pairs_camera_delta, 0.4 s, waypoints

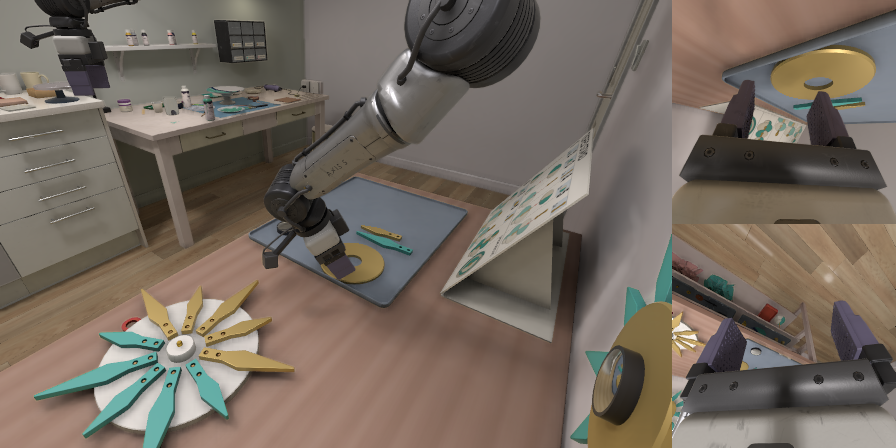R -578 -326 774, -2 86 52, -23 -51 83, 94. L 6 67 633, 44 67 59, -25 -54 80, 58. Base. Camera 451, 2 -86 -52

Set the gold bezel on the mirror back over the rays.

R: position x=+0 y=+0 z=+0 | L: position x=+52 y=+4 z=+32 rotation rx=+1.8 ry=-1.0 rz=-6.4 | base forward=+0 left=+0 turn_left=+0.0
